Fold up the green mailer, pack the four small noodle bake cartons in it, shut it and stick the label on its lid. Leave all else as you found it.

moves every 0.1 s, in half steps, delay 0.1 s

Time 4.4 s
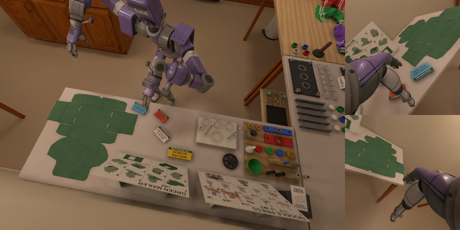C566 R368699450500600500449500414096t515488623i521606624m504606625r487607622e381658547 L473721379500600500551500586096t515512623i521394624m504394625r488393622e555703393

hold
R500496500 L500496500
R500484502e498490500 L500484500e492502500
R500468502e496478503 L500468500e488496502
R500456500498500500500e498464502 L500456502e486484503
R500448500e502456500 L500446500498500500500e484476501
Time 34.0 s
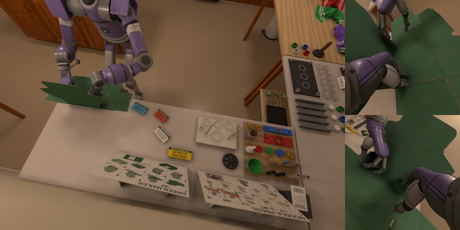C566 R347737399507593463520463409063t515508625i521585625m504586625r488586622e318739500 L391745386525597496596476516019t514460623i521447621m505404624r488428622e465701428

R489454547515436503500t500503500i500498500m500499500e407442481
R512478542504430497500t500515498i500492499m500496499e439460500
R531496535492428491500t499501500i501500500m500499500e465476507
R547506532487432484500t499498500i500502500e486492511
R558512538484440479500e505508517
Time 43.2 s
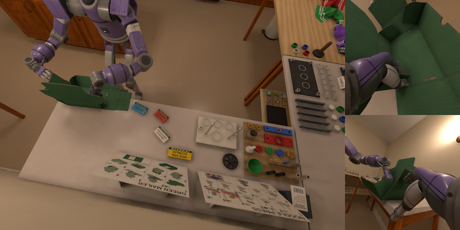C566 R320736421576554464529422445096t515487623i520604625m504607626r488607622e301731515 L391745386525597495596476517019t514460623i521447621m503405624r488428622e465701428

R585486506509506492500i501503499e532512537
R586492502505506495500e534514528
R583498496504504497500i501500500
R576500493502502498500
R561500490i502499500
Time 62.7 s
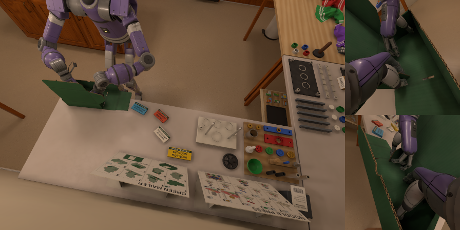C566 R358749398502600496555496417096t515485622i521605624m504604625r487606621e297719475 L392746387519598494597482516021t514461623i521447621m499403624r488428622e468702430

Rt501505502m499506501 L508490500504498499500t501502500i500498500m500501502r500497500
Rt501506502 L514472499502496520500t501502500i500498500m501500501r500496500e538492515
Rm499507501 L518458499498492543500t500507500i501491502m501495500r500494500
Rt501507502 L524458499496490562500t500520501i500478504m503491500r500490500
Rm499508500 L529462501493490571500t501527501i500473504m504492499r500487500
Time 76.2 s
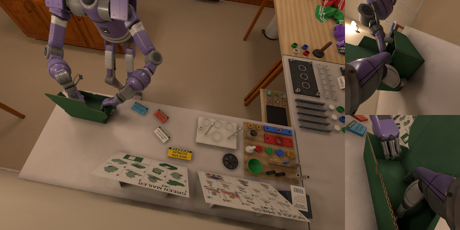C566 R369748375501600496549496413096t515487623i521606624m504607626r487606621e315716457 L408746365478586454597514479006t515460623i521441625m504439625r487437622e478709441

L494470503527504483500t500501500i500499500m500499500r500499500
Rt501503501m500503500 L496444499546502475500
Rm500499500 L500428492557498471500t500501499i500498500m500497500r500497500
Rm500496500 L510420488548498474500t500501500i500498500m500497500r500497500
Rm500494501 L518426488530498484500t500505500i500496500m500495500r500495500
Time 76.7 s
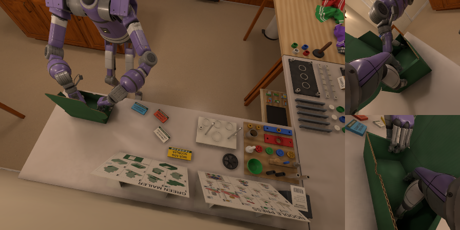C566 R369749374500600498549498413096t515486622i521606624m503616624r487606621e315716456 L408734366494599486598503480010t515462623i521438625m504437625r487436622e470699430

Rt501505502m500492502 L521458492513500493500t500512501i500491500m500492500r500494500
Rm500490503 L521488494t500512501i499491500
Rt501506502m501488503 L511520496502500500500i500495500m500497500
Rm501487503 L503532495i500501500
Rt502506502m501485503 L500530498t500502500m500501500
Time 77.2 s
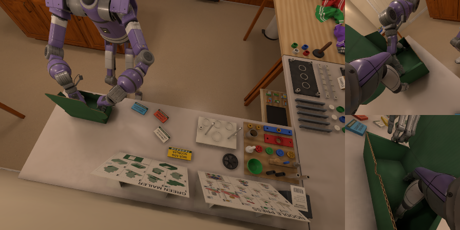C566 R369749374500600498549498413096t515486622i521606624m503615623r487606621e315715456 L413728365498600495598501481032t515475624i521428625m504429624r487429622e466691424

Rt502507502i500499500m501484503 L502530498m500500501
Rm501483503 L504518497
Rm501483503 L506500497m500498502
Rm500483503 L516476507494490503500i500499501
Ri500501500m500483503 L527452521487476515500e584504545
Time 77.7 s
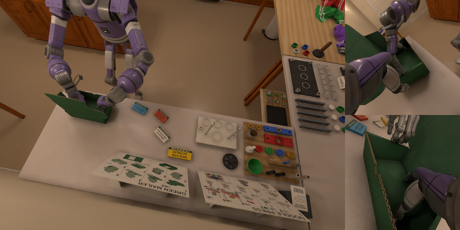C566 R369749374501600497550497413096t515485622i521605624m504610624r487606621e315716456 L413728365498600495598501481032t515476624i521429625m504430625r487429622e466692424

Rt501509503m500483503 L521434522486460523500
Rt501510503m500482503 L504426511491448526500
Rt502510503 L483422497497440527500
Rt502510503m500483503 L471416489501436528500
Rt502511503m500484503 L462410485505432527500
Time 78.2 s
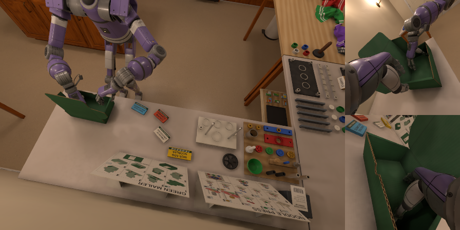C566 R369749374501600497550497413096t515486622i521606624m504606625r487606621e315716456 L413709368483597481595521523032t515476624i521429626m504429626r487429622e484692435

Rt502511503m500485503 L458406482507432525500
Rt502512503 L453406479506436521500
Rm500487503 L450406475507438515500
Rt502512503m499489503 L447402468507438507500
L441396458506440501500
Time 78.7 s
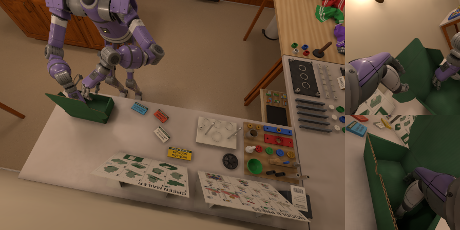C566 R370748375501600496550496413096t515488623i521606624m505601626r487606621e315716457 L402684363479594474561533572032t515476624i521429626m504429626r487429622e481687431

Rt502511503m499494502 L437420449507450497500
Rt502511503m499495502 L440458442509464494500
R494532503t502511503m499496502 L451496448507478495500
Rm499497502 L468520459506488497500
Rm498499502 L485542474
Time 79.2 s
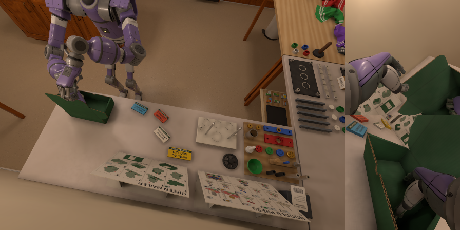C566 R369748375501600496550496413096t515489623i521606624m505600626r487606621e315716457 L388671352491596475534527590032t515476624i521429626m504429626r487429622e457673417

Rm498500501 L495558487
Rm498501501 L499550494
Rt502509502m498502501 L501524496
Rm498503501
hold
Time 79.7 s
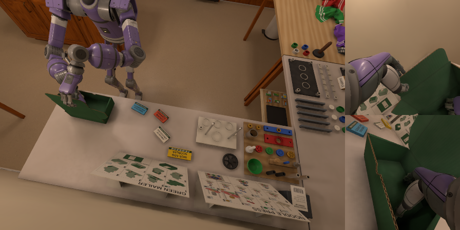C566 R369748375501600496550496413096t515490624i521606624m505601626r487606621e315716457 L387679350491596475533526591032t515476624i521429626m504429626r487429622e455678417

Rt502508502m498504501 L499504494
Rm497505500
Rm497506500
Rm497507500
Rt503507502m497508500 Lt500499500i500503499m500503499r500502500
Rm497509500 Lt500496500i500506499m500506499r500506500
Rt503506501 Li500505500
Rt503505501m498509500 Lt500496500m500505500r500506500
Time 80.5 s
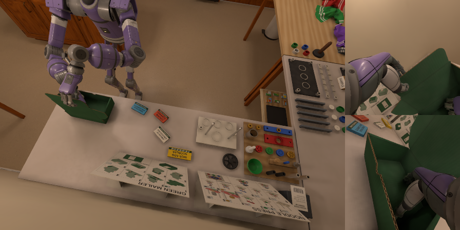C566 R369748375501600497550497413096t515490624i521606624m503605625r487606621e315716456 L387679350491596475533526591026t515474624i521433625m504433625r487433622e455678417

Rt502505501 Lt500496500i500503500m500504500r500506500
Rt502504501 Li500505500m500504500r500506500
Rt502503500 Lt500496500i500505500m500505500r500506500
Rt502503500m500500501 Lt500496500i500504500m500504500r500506500
Rm500498501 Lt500496500i500505500m500504500r500506500
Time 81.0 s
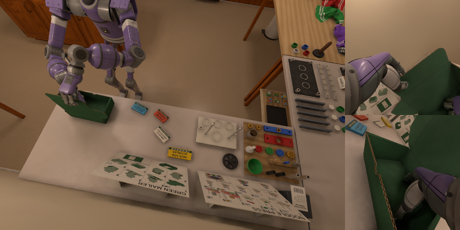C566 R369749375500600498550498413096t516489623i521606624m502613625r487606621e315716456 L387679349491597475533526591014t515469624i521439625m504440625r487442622e455678417

Rm501496501 Lt500496500i500505500m500505500r500506500
Rm501495501 Lt500496500i500505500
Rt501503501m501494502 Lt500496500i500505500m500505500
Rt501504501m501492502 Lt500496500i500505500m500505500
Rm501491502
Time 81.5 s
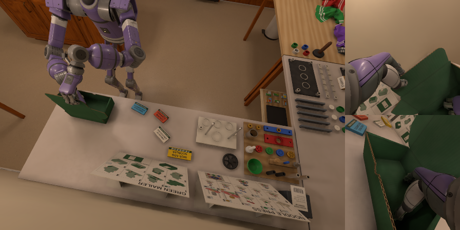C566 R369749374500600498550498413096t516488622i521606624m503612624r487606621e315715456 L387679349491597475533526591002t515464624i521446626m504447625r487448622e455678417

Rm501491502 Lt500493498i499504498m500500499r500503500
Rt500504501m501490502 Lt501485494i499508496m500502498
Rm501488503 Lt502477490i499512494m500504497
Rm501487503 Lt502479491r501504498
Rm502487503 Li499514494m501506497r502506497
Rm502486503
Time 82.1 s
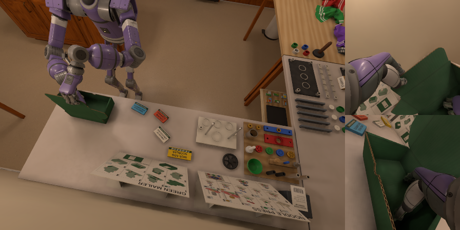C566 R369749374500600498549498413096t516487622i521606624m503611624r487606621e315715456 L387680349491597476533526591000t516461624i522447625m504448624r487450622e455678417

Rt500505501m502485503
Rm502484503 Lr501504498
Rm502483503
Rt499505501m502482503
Rm502482503 L496500499
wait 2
L499504504483498505500e526516509
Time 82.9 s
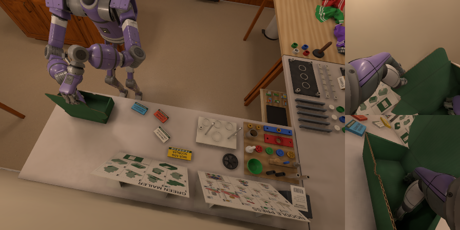C566 R369748374501600497549497413096t516487622i521606624m504605625r487606621e315716456 L387680349491597476533526591000t516461624i523448625m505449624r488450622e455678417

Rt499505501 L502506510466498513500
Rm501490503 L503508514456500517500
Rm501491503 L503512514456502517500
Rm501492503 L502518512456500517500m500504498r500505497
Rt498505501m501493502 L502524510456500517500
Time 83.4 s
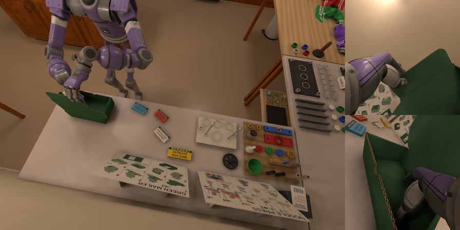C566 R369748374501600496549496413096t516488622i521606624m504602626r487606621e315716456 L388680352481583447528556578000t516461624i523447625m505449624r488450622e465687422

Rm501494502 L502534508456500517500
Rm501495502 L501546504456500517500
L499562496456500517500
Rm501496501 L498576492456500517500e487602570
Rm501497501 L495582487460500514500t502482493i497516493m500507497r502507497e469598571
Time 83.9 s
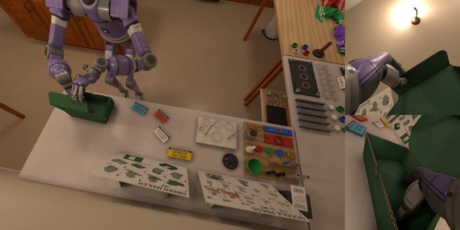C566 R369748375501600496549496413096t515488622i521606624m504603626r487606621e315716457 L388686353471552419517586549000t515459623i523447626m504447625r487449622e470706434

L495580483466500513500e450594569
Rm501498501 L493578477473500509500t503480492i497514494m500506498e435584562
Rm501499501 L493574473481500508500e439560544
L493556477491500504500t503477490i497511495m501504498r501504498
Rm501500501 L496536489
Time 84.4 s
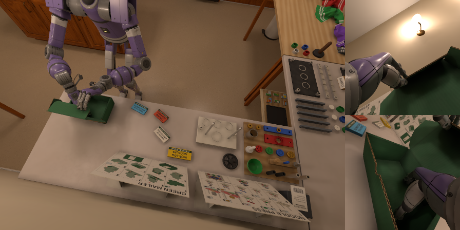C566 R369748375501600497549497413096t515489623i521606624m504603625r487606621e315716456 L387700349468525409509597523000t515463624i523449625m504447625r487449622e458727449

Rm501500502
Rm501501502 Lt503478491m500508497
Lt503479492r501506497
Rm501502501 L500510502512502500500t501490497i498506498m500504499r500503499
Rm501503501 L505494513522502496500t501500500i500499500m501500500r501500500
